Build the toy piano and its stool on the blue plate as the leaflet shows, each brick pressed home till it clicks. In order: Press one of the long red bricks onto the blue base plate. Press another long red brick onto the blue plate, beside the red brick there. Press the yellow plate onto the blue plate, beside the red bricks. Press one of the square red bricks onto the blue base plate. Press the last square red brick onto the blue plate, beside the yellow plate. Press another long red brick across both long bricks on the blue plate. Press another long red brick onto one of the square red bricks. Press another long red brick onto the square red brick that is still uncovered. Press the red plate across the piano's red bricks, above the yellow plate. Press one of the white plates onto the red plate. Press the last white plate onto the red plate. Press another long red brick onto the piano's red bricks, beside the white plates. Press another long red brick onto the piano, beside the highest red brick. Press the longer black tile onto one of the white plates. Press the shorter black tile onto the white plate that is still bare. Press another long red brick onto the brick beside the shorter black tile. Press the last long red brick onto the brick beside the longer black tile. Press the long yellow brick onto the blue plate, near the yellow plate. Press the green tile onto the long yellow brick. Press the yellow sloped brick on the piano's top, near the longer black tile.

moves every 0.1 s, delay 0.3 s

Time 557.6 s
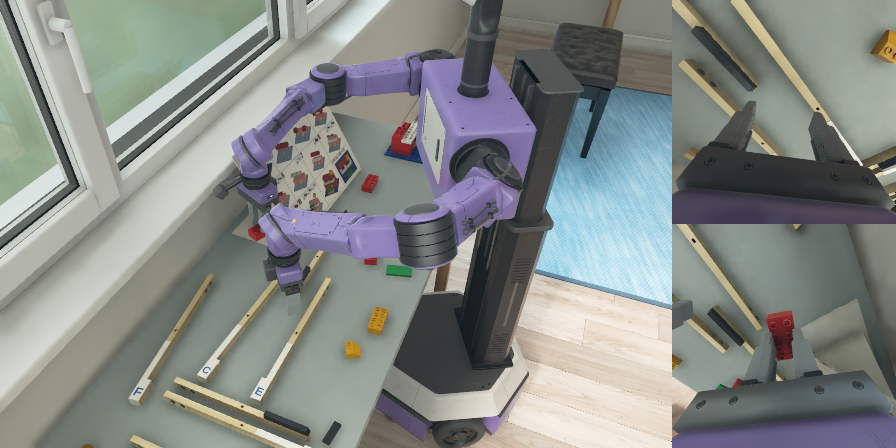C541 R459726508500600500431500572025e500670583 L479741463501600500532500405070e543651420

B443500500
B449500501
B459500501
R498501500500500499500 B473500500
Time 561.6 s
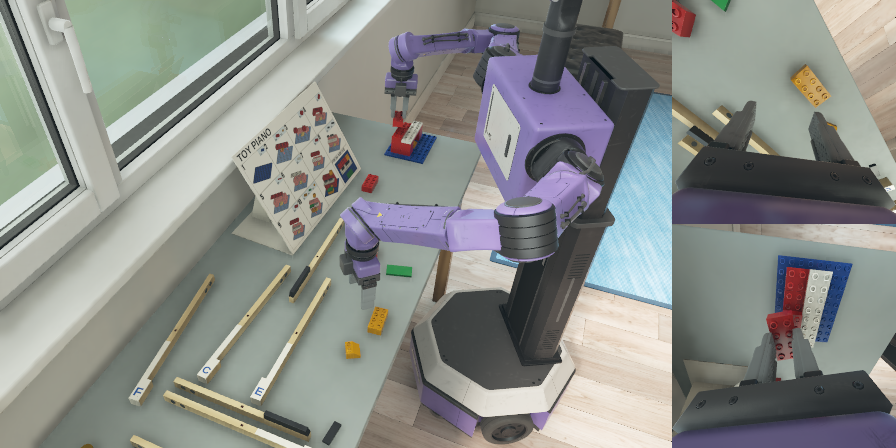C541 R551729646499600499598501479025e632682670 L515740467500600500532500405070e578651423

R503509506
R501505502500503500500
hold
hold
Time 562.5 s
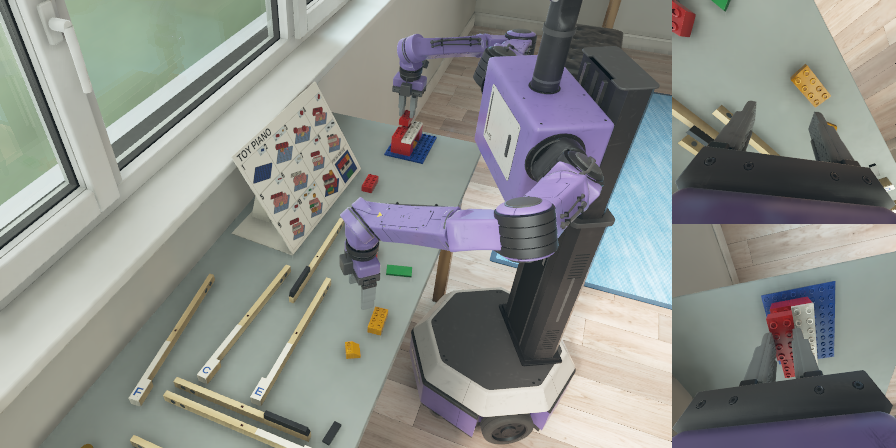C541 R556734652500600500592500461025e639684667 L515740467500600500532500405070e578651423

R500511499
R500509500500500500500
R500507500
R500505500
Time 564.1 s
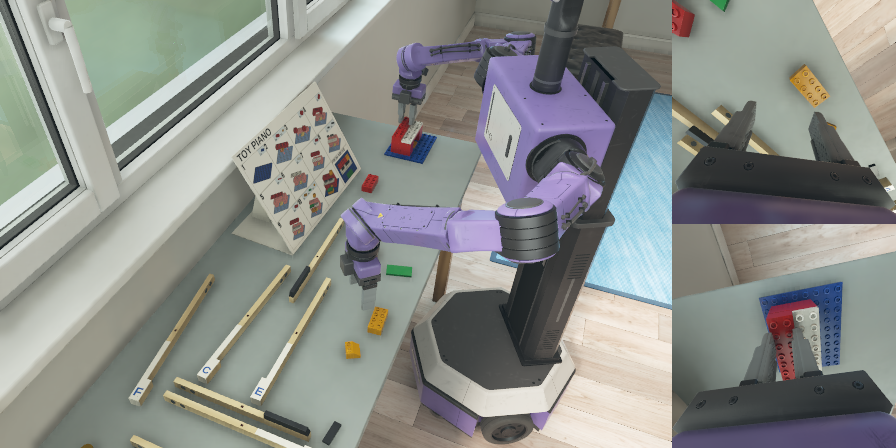C541 R556741652499600501592501461025e638686666 L515740466500600500532500405070e578651423

hold
hold
R500508500
R500501500
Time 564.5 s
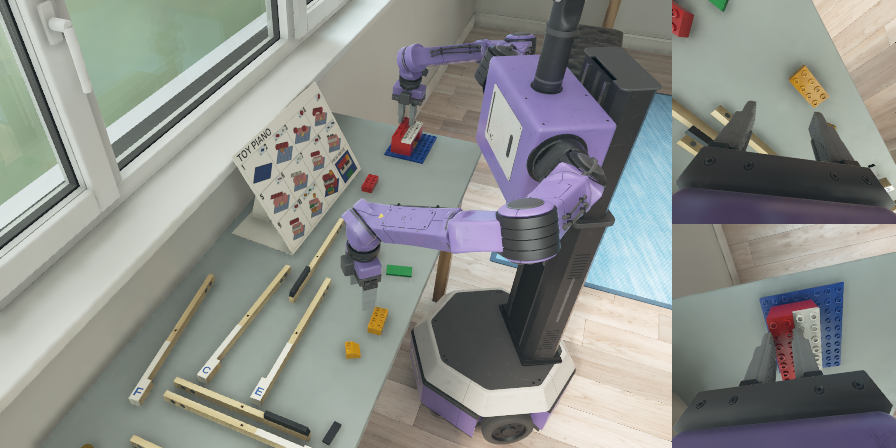C541 R556741652499600502592501461025e638686666 L516740466500600500532500405070e578651423

R500500500
R500499500499500500510
R500499500499500500508
L500500499500500501485
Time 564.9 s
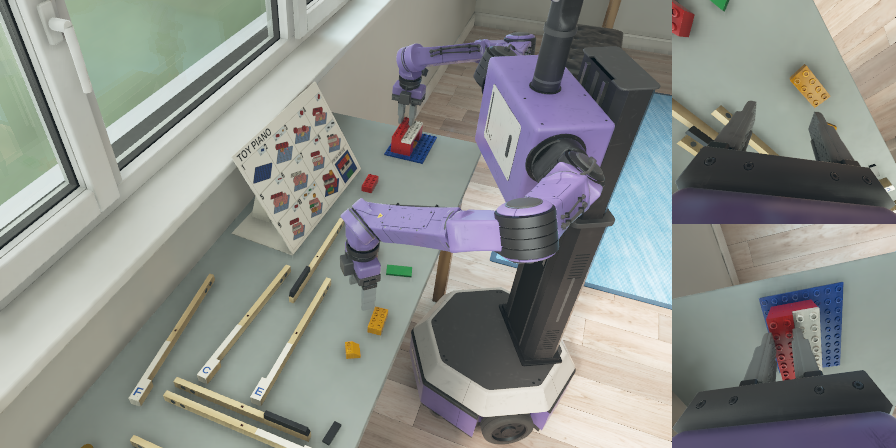C541 R556741652500600501592501461025e638686666 L515740467500600500532500405070e578651423

R500494500 L499500493500502500500
R500489498500500500540 L497500483500505500500
R498486492500500500540 L494501465500511500500
R494486482500500500540 L492501449500515500500e517514486
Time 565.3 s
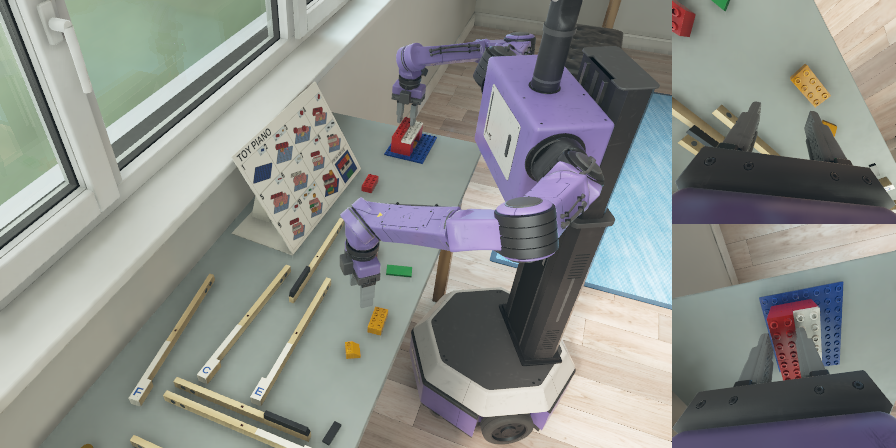C541 R556741652500600500592500461033e639686666 L515740466500600500531500405055e579651423

R485485465500500500523 L489502435500519500500e520518484
R476483448 L488502428500522500500
R468480436 L488502424500523500500
R465479430 L488502423499523500500
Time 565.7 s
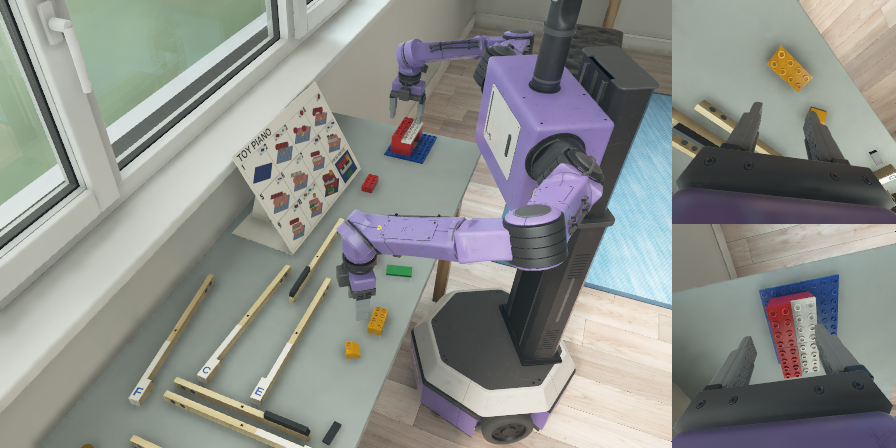C541 R554736647500600500592500461094e635683669 L512740452500600500516500401055e583655419

R464479427 L488502423499523500500
R465478425 L488502423499523500500e498514499
R470478423 L487501423499524501500
R476478422 L487502425500523501500
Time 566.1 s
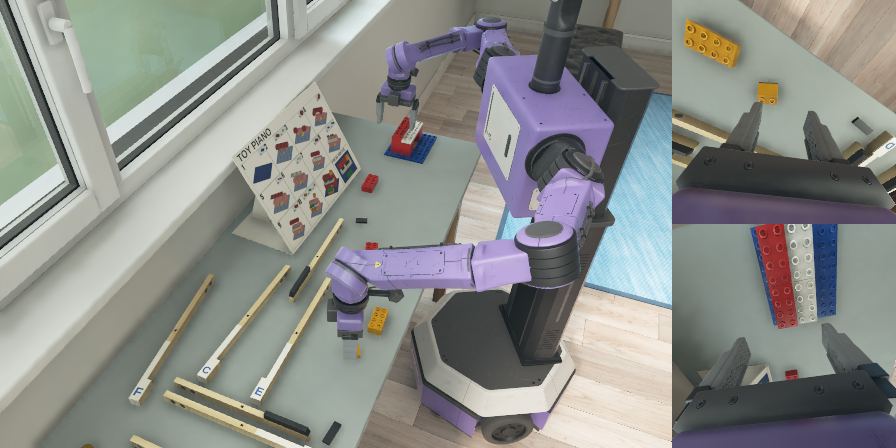C541 R542729625500600501592501461094e609676675 L508740426500600501490501401055e587659416

R487479424 L489506432499521501500
R496481429 L490511444499519500500
R501485445 L493515462499514500500
R504490462 L495515478499510500500
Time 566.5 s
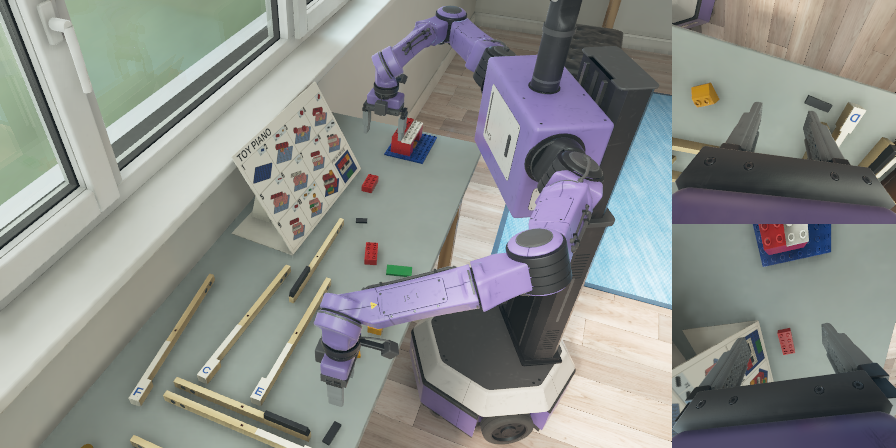C541 R533722599500600501592500461094e578666670 L503741401500600501464501407055e583664417

R503494480 L498511491
hold
hold
hold
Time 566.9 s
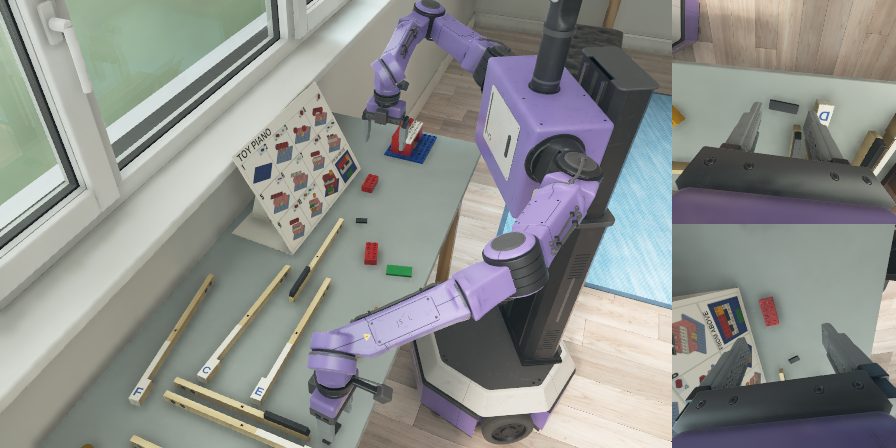C541 R534718584500600501592500461094e565660662 L502746391501600500451501413055e576669421

hold
hold
L500510501500501501500
L500519502
L500525502
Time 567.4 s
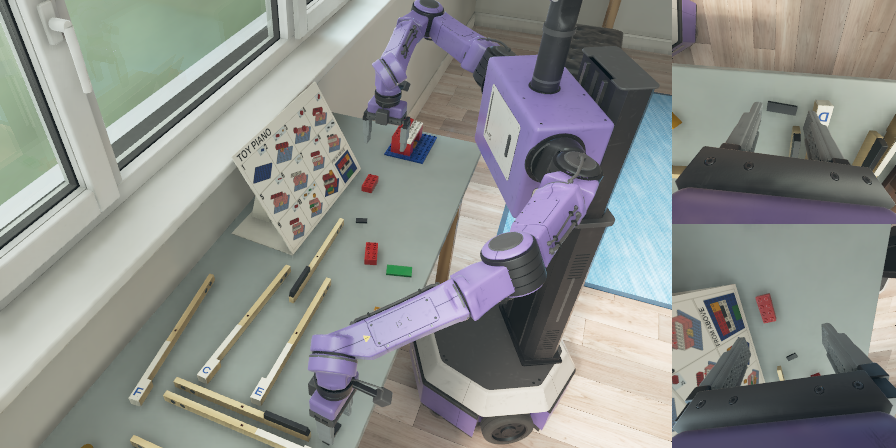C541 R534717583500600500592500461094e565659661 L501747391500600500451500413055e576669421

L499524501
L500518501
L500511500
L500505501500500500500
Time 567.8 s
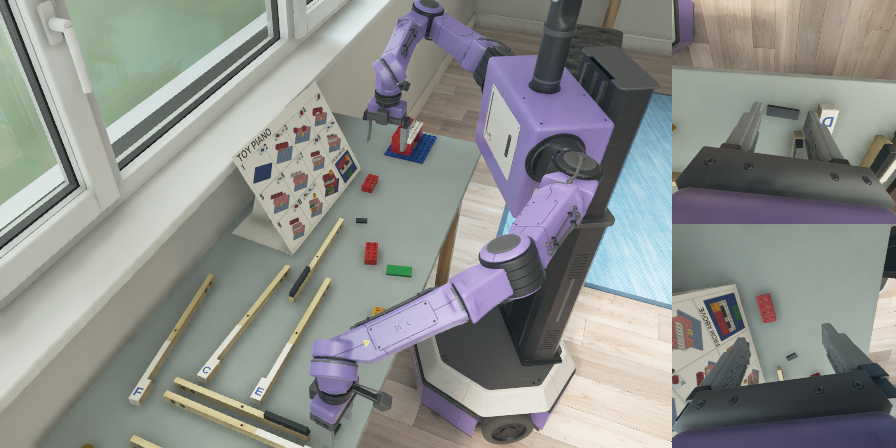C541 R534717583499600500592500461094e565660661 L501751391500600500450500413055e576671421

hold
hold
L500500500500500500460
L500500500500500500460
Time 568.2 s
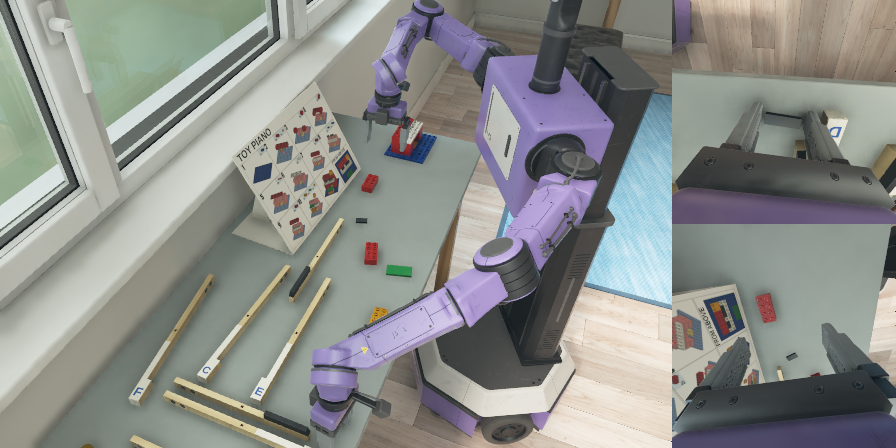C541 R534717583499600500592500461094e565660661 L501756391500600500450500413055e574673422

L500500500500500500460
L500500500500500500490
L500498500500500500490
L500491500500500500490
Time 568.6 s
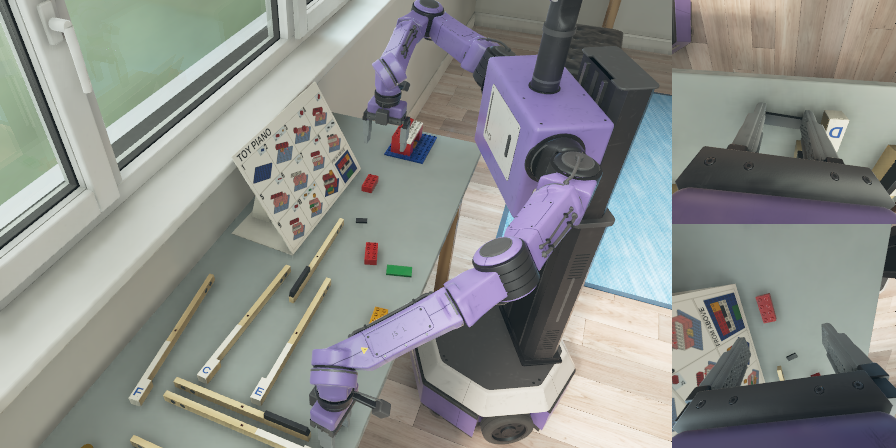C541 R534717583500600500592500461094e565660661 L501756391500600500450500413047e574673422

L500481501
L501467508e513483491
L502457518e518478488
L503458536e523476487
L504465553e523477489
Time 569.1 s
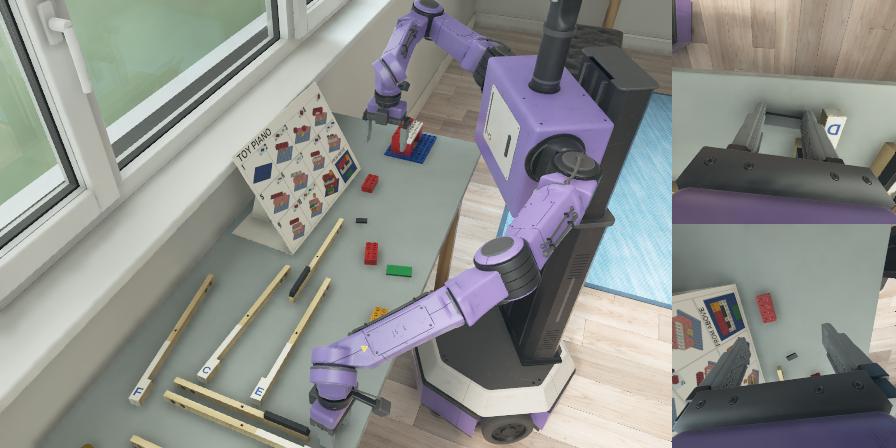C541 R534717583500600500592500461094e565660661 L501753392500600500450500413047e576670421

L504476564e518483492
L504485563
L504496549
L503504532
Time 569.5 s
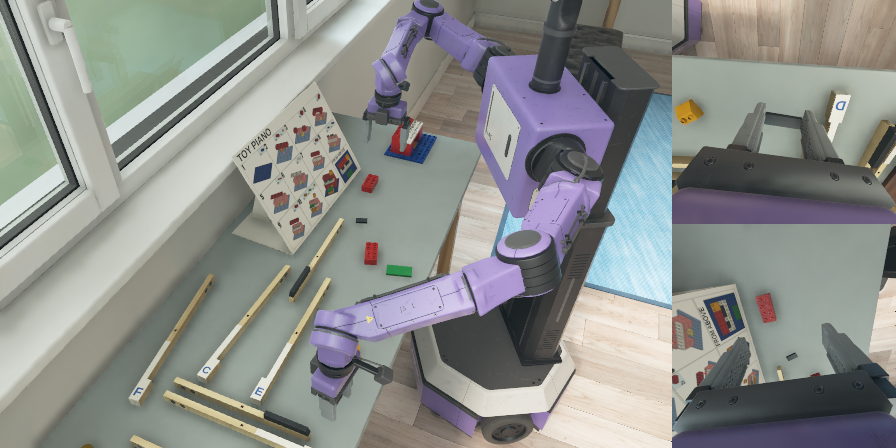C541 R534717583500600500592500461094e565659661 L502741401499600500450499413047e582664418

L502506517
hold
L500502502
hold
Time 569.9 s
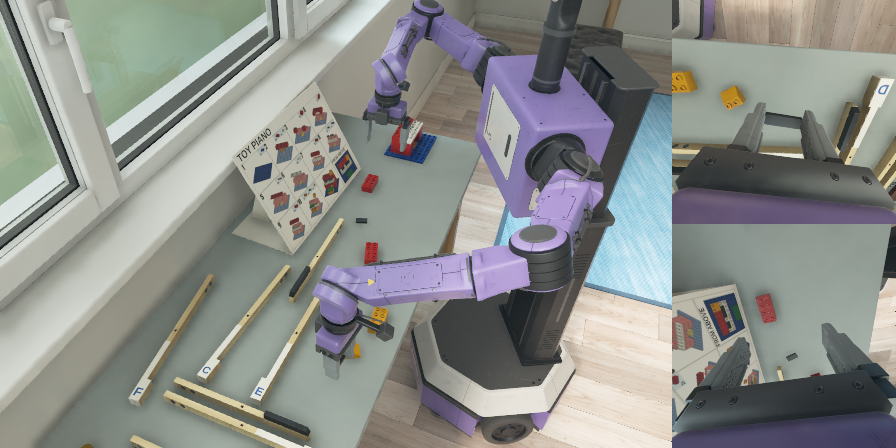C541 R534717583500600500592500461094e565659661 L503738419499600500450499413047e585661416

hold
hold
B496500504
B485500515
B470499531
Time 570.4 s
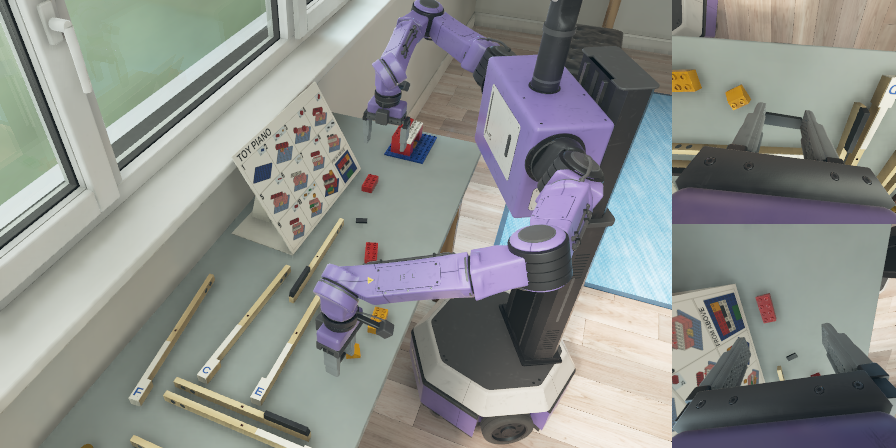C541 R534717583499600500592500461094e565659661 L504739421500600500450500413047e585661417

R504498499 L505498499 B456498545
L506497498 B447497554
B443497556
B446497552
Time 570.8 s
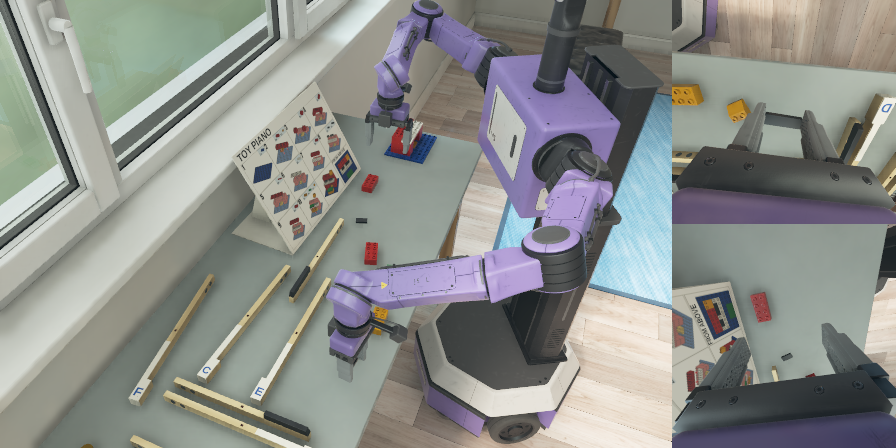C541 R537718580500600500594500465094e566659659 L514740416501600500454500411047e596661416

B455498543
B468499531
B484500515
L495502501 B496500501
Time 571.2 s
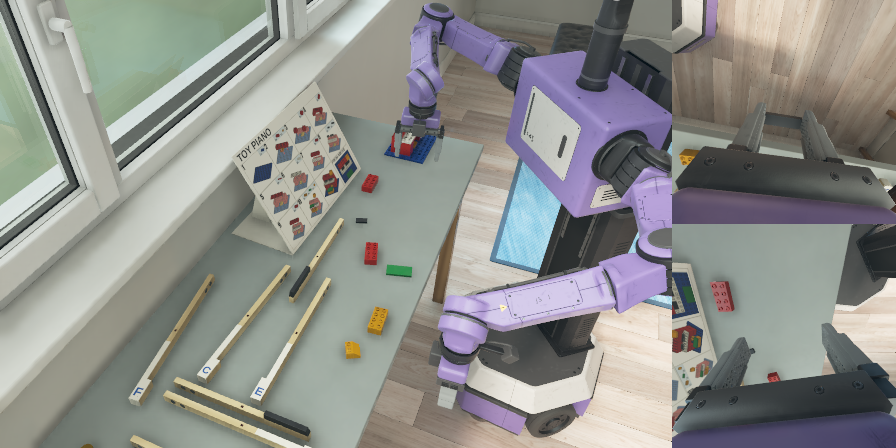C541 R559717567499600500598501482094e572659650 L566739402499600500471500404047e649661417

R496502500 B501500489
B501500479
B500500469
R502499502500500500500 L501498501 B500500460
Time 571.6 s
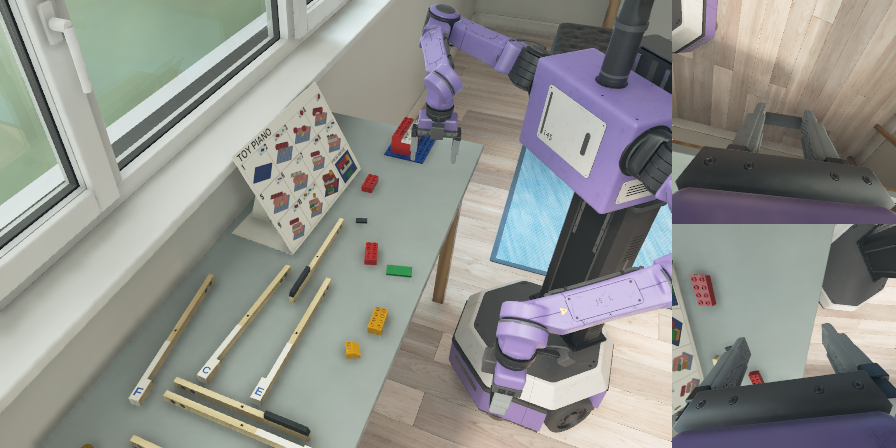C541 R564717566499600500599501486094e574659650 L576739401499600500474500403047e654661418

B500500452
B500500444
R499500501 B500500437
L500499501 B500500431
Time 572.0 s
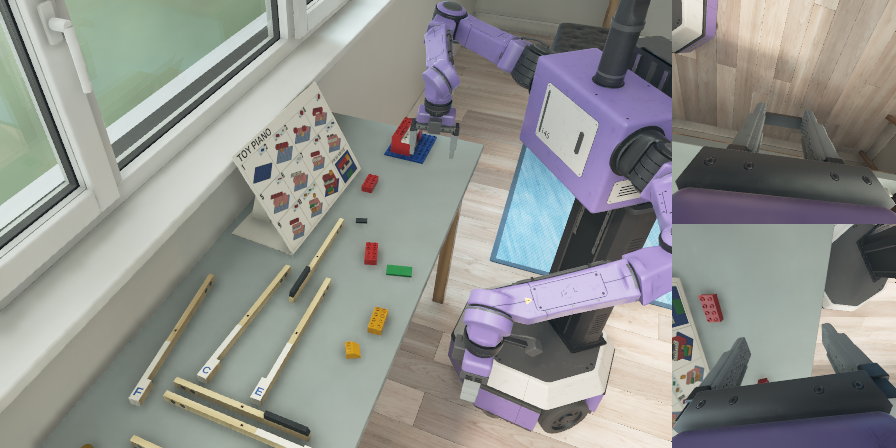C541 R566717576499600500597500476094e586659660 L561739411499600500465500406047e639661420

L500499502 B500500426
R501500501 B500500422
B500500420
B500500418
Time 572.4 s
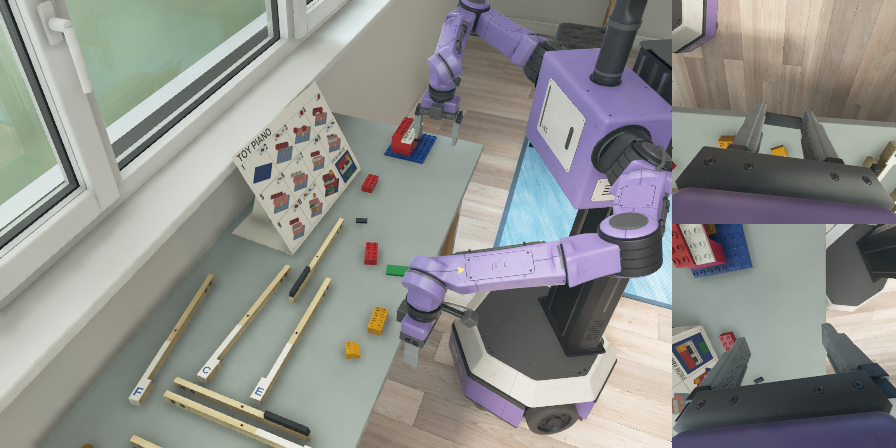C541 R572717595500600500591500458094e609659674 L536739434500600500447500415047e613661428

B500500418
B500500418
L500500500 B500500420
B500500423
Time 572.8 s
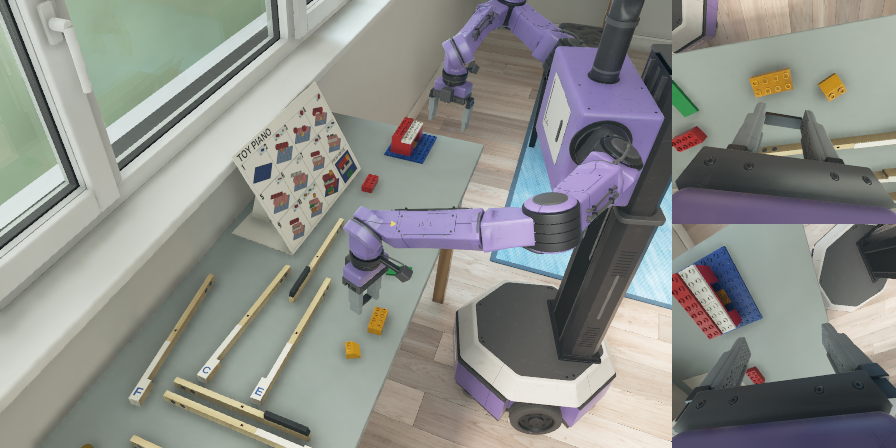C541 R583717614500600500580500440094e632660682 L514739464500600500431500428047e592661440

B500500429
B500500434
B500500440
L500500499 B500500448
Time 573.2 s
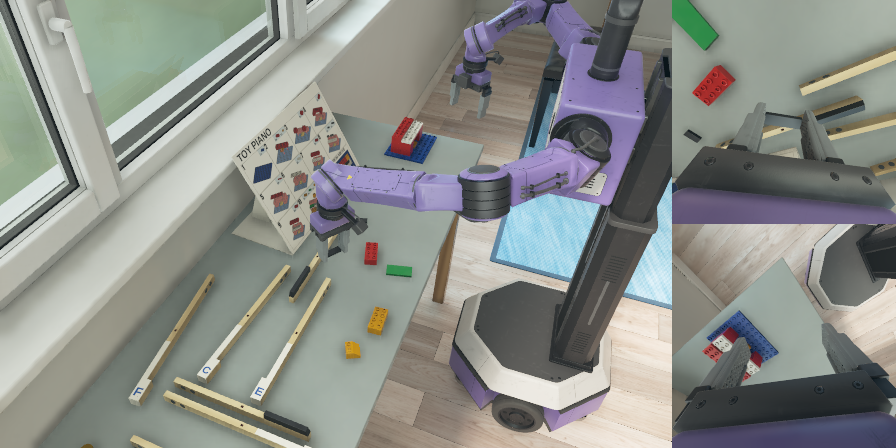C541 R600717632500600500563500423094e664660687 L498739502500600500416500446047e567661461

B500500456
R499500499 L500500498 B500500465
B500500474
B500500484
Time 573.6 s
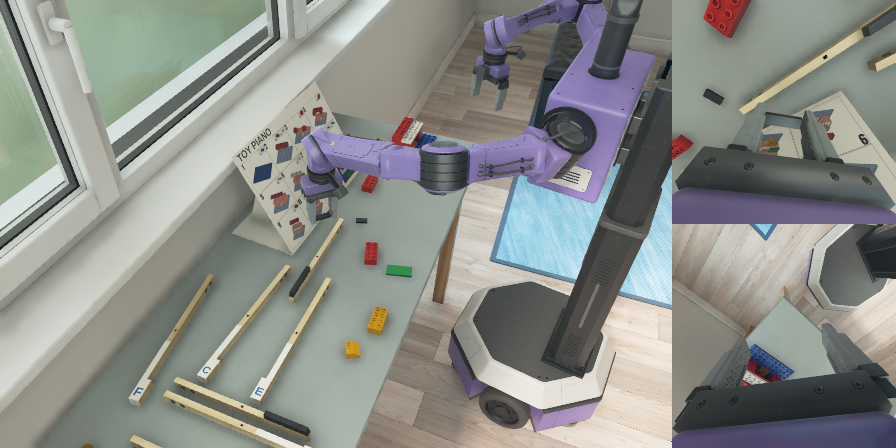C541 R617717644500600500547500412094e693660684 L491739537500600500407500464047e550661484

R499500499 L500500498
hold
hold
hold
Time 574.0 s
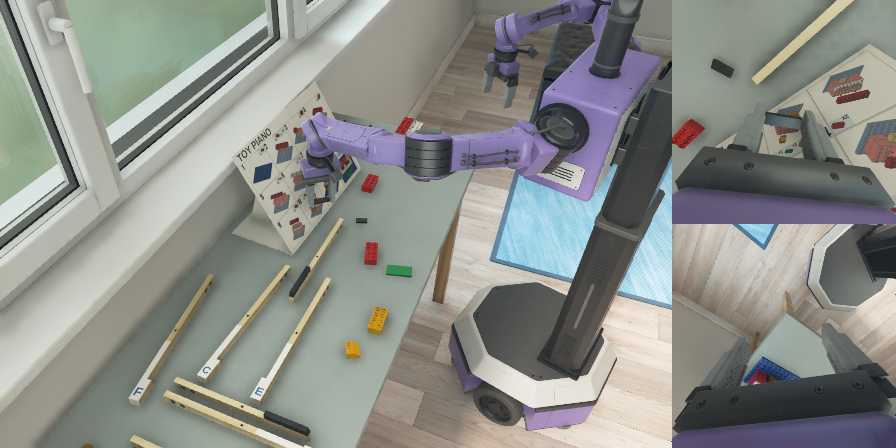C541 R624717647500600500541500409094e700659683 L490739548500600500404500470047e547661490

hold
hold
L502492502500498500500
L504485505500497500500
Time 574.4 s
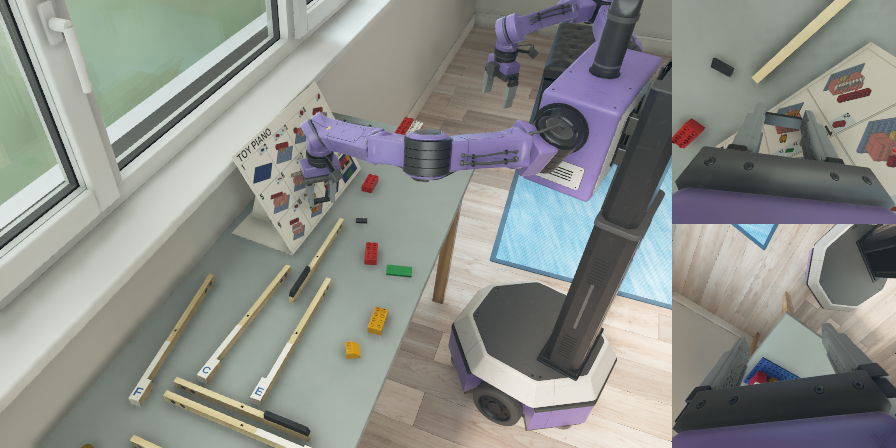C541 R623717646500600500541500409094e699659683 L490739548500600500405500470047e547661490

L512480517500494500500
L522481531500491500500
L533487546500488500500
L540494557500486500500e495487526
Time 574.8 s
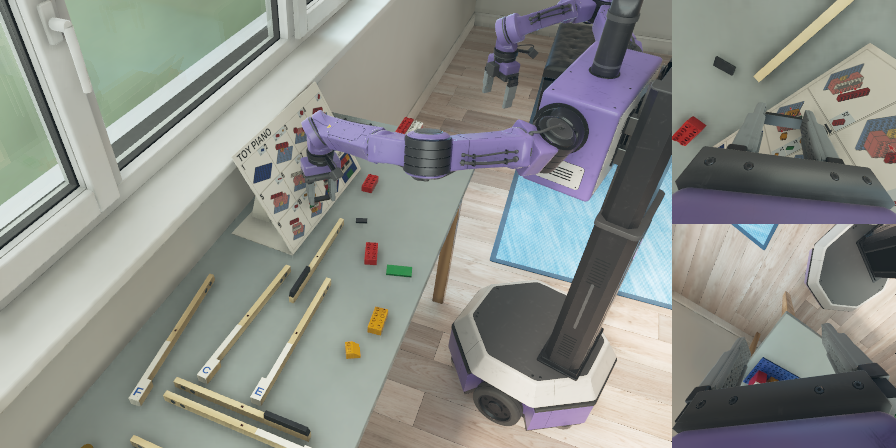C541 R623717646500600500541500409094e699659683 L491737548500600500405500469047e547660490

L544498563500485499500e494488533
L546500565500485499500e494488540
L548501566500485499500e496487545
L548501566500484500500e498488549
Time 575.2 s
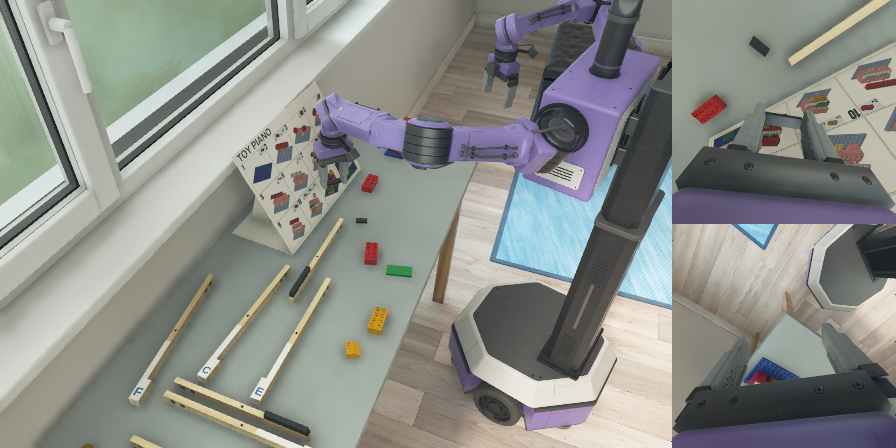C541 R623717646500600500541500409094e699659683 L502732564499600500411499455047e546654497

L548501567501484500500e501488552
L548500567501484500500e504490555
L548501567501484500500e508491558
L547500567501484500500e512494560
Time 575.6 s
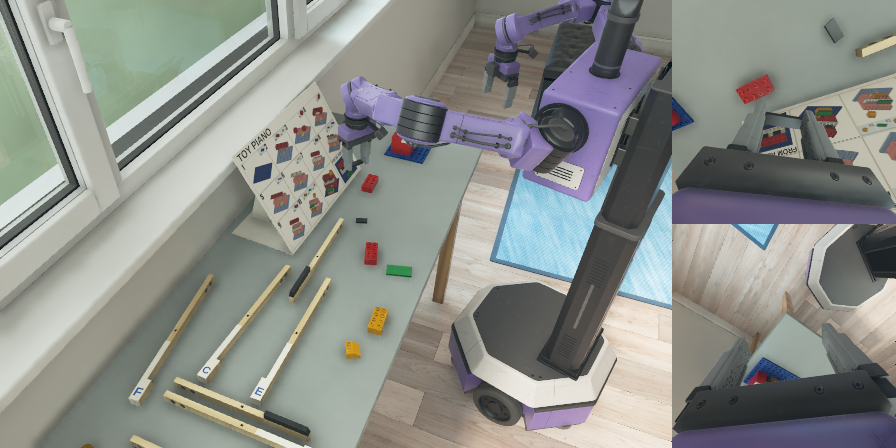C541 R623717646500600500541500409094e699659683 L518732586500600499420499440047e545650514

L547501566501485500500e517495561
L547500566501485500500e521499561
L547501567501484500500e525504561
L547501566501484500500e529508561
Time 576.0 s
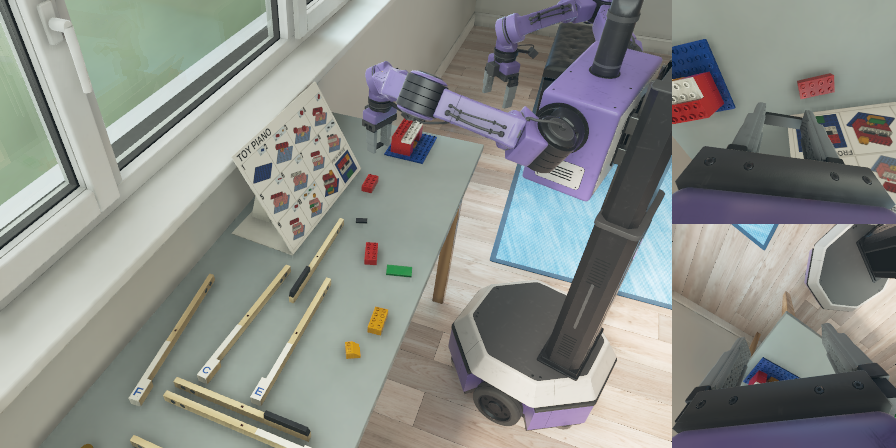C541 R623717646500600500541500409094e699659683 L535732608500600500433499426047e549647534

L545502564501485500500e533511558
L542504558501486500500e534515553
L532508546501489500500e529517541
L522512532501492500500e521517529
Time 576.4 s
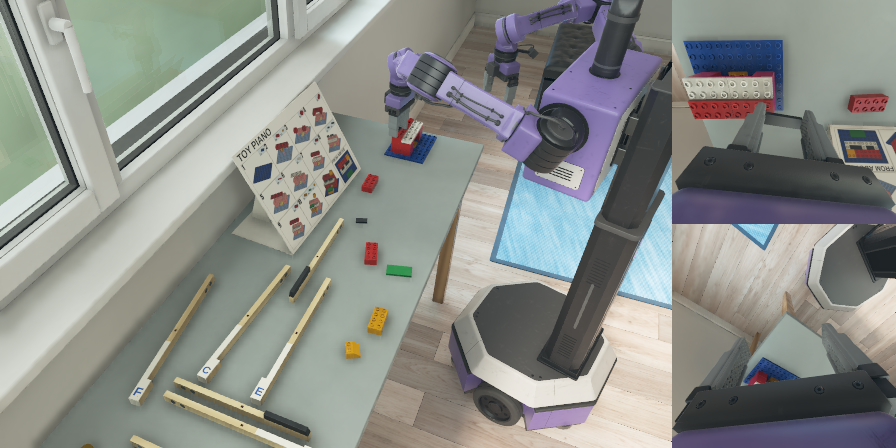C541 R623717646500600500541500409094e699659683 L549733628500600499446499416047e556648550

L511512518501495500500e512513517
L504510508501497500500e505509508
L501507503
L499504501500499500500
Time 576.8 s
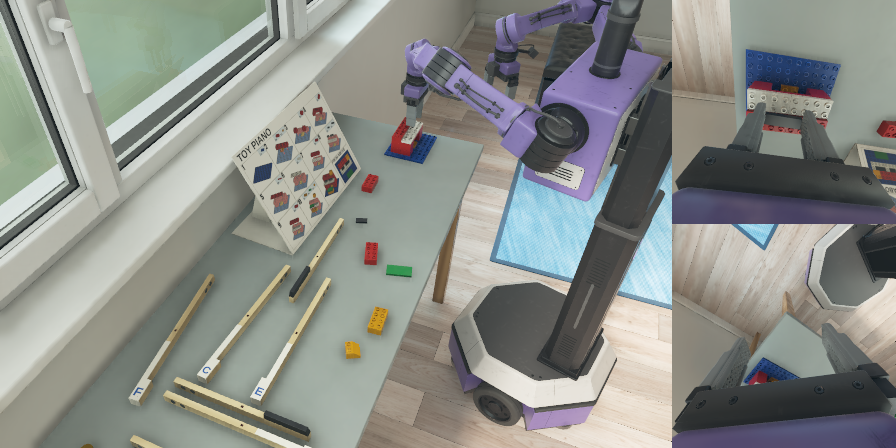C541 R623717647500600500541500409094e699659683 L561735644500600500458500409047e567654565

hold
hold
hold
L500504499
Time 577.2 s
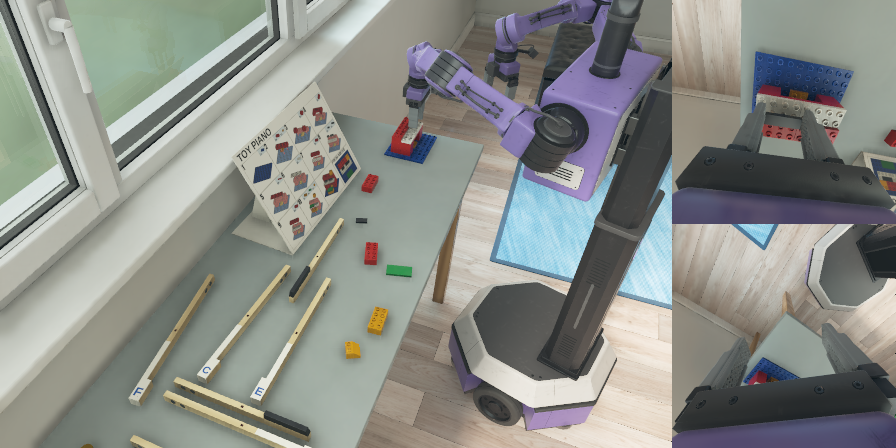C541 R623717646500600500541500409094e699659683 L563738647500600500461500408047e568656567

L500507499
L501507499
L500505500
hold
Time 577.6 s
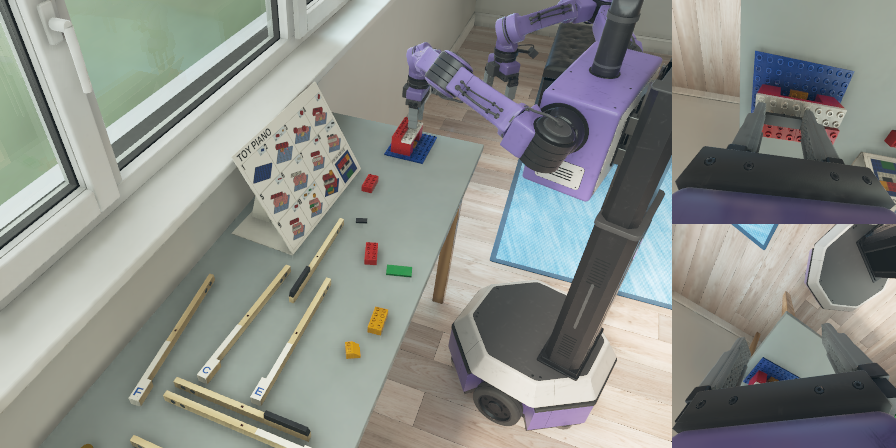C541 R623717646500600500541500409094e699659683 L562739646500600500461500408047e568657567

L499502500
L499502500
L500503500
L500504500
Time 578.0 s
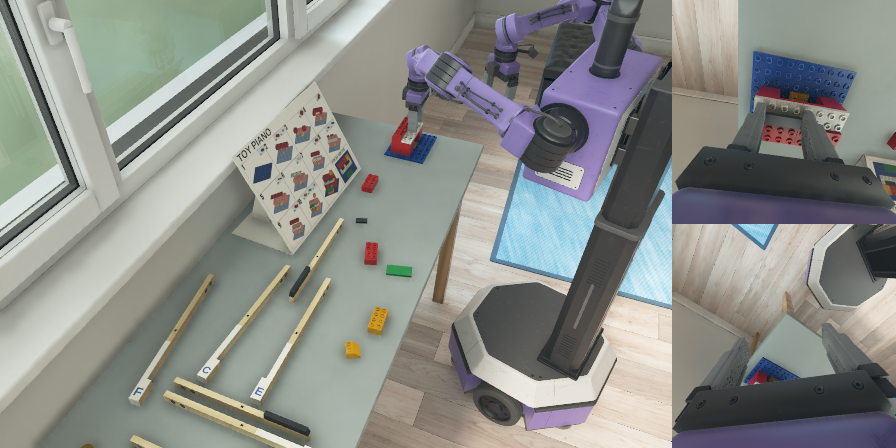C541 R623717647500600500541500409094e699659683 L562741646500600500461500408047e568658568

L500507500
L500509500500500500500
L500511500
L500512500
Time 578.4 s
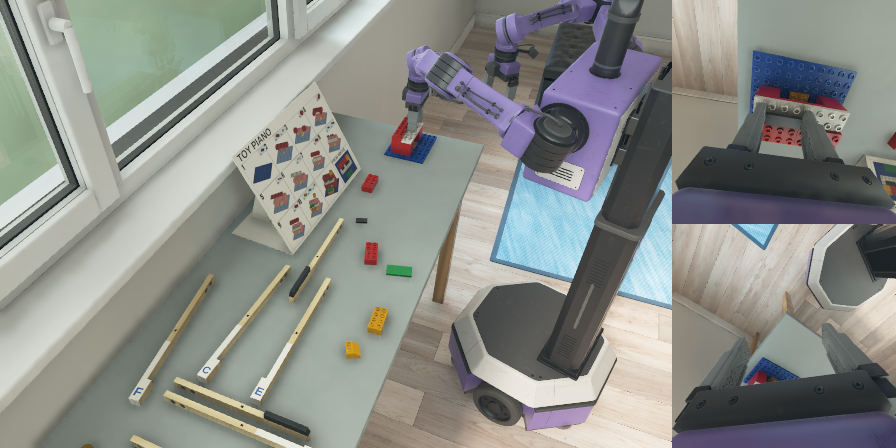C541 R623717646500600500541500409094e699659683 L562741646500600500461500408047e569658568

hold
hold
L500505500
L500499500
L500498500
